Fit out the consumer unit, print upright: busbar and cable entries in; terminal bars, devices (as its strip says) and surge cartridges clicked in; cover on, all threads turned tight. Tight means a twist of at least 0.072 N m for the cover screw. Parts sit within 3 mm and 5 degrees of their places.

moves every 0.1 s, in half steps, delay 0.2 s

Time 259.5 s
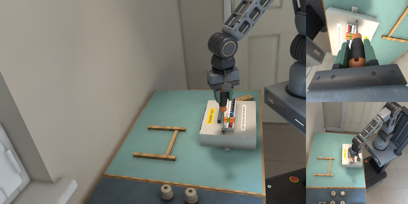C529 R544623455499600506400499499031e610523472

hold
hold
hold
R498506500498524500500
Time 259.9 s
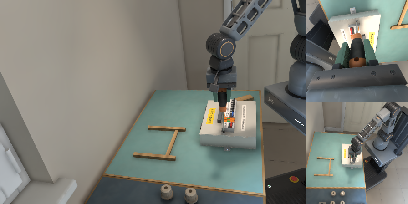C529 R544623455501600506403499526031e609524472

R498506500498542500500
R498506500498532500500
R500506500498514500500
hold
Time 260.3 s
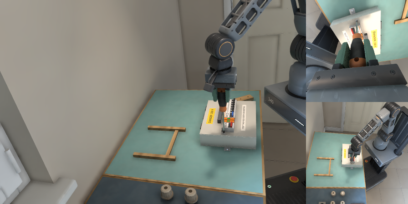C529 R543623455502600506409499542031e608524472

hold
R500502498498494500500
R500496496498490500500
R496478486494504503500
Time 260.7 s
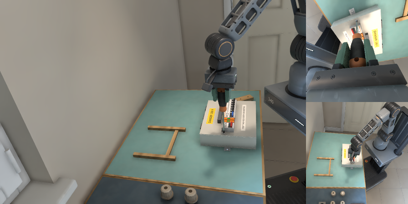C529 R543623455502600506410499544031e608524472

R491468473491528505500
R480492454485562510500
R468526437480588517500
R465544432480596521500
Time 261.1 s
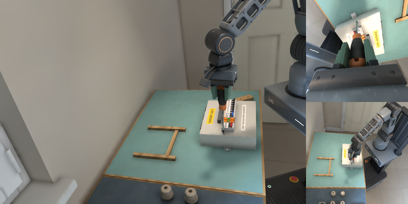C529 R542619451499600501416499554031e610523472

R470546435485594522500
R473544443491586521500
R474540453494576521500
R477538457498570520500
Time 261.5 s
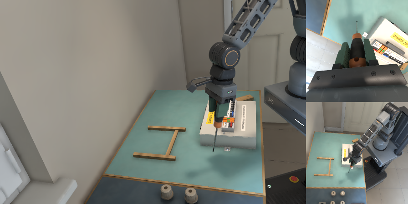C529 R535628438482598495469500595031e605526468

R479534460500564520500
R481532464500560518500
R487520477499540512500
R495508491500518504500
